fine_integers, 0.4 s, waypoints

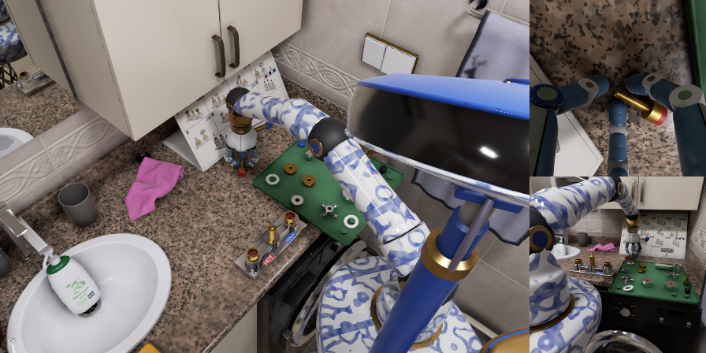R 655 240 18, 7 -2 -100, -96 28 -7, 21, tips 0 -18 147, 16 9 147, -16 9 147. Base. Camera -260 428 1071, 61 -17 -77, -26 -97 1
65519,23954,1845,-18529,24822,-938,2112,0,-1836,14656,1615,920,14683,-1631,921,14651,0,0,0

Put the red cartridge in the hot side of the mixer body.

65528,23950,1555,-18526,24816,-941,2020,0,-1689,14655,1472,822,14681,-1537,873,14649,2,0,0
